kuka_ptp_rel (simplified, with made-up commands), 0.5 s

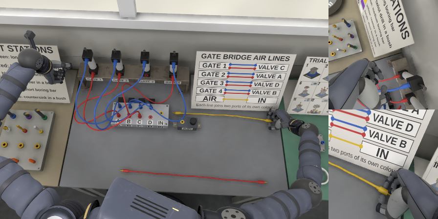R joints 41 60 -57 45 128 -46 -39, 560 -521 -4, -1 41 -91, 100 1 0, 8, tips 18 31 106, 18 64 108, 6 43 74, -10 40 66, -21 39 60. L joints 105 60 -102 81 -85 73 -50, 636 367 276, 43 -63 -65, 6 -70 71, 6, tips 17 -32 107, 18 -63 108, 6 -43 74, -10 -40 66, -21 -39 60. Torso joints 742. Base. Camera 82 -48 1191, 40 2 -92, 5 -100 0

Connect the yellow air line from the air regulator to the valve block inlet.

R: GRIP(0.0)
R: SET_thumb({thumb_x 1.7, thumb_y 10.2, thumb_z -5.4})
R: SET_index({index_x 2.1, index_y -10.9, index_z -5.4})
R: SET_middle({middle_x 0.0, middle_y 0.0, middle_z -2.6})
R: SET_ring({ring_x 0.0, ring_y 0.0, ring_z -1.9})
R: SET_little({little_x -0.3, little_y 0.6, little_z -2.1})
L: GRIP(5.7)
